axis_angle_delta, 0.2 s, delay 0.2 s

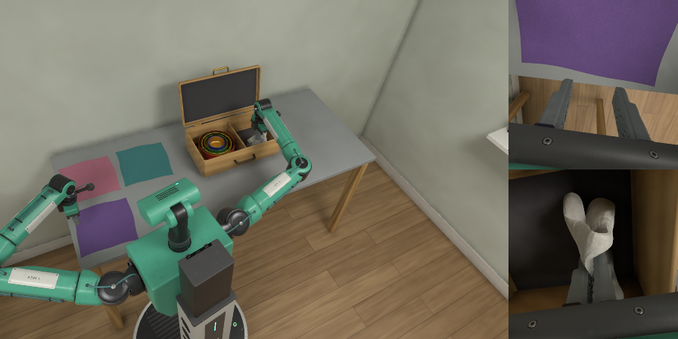R 484 -712 901, 2 0 -100, -99 13 -2, 3. L 484 239 918, 0 0 -100, -98 20 0, 44. Base. Camera -577 311 2293, 48 -46 -75, -60 -79 11

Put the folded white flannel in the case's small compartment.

right position: 1.8 -0.2 -2.0; rotation: -0.09 -0.82 -0.57 0.1; gripper: 0.0
left rotation: -1.00 0.07 0.01 0.1
base: 0.0 0.0 0.0
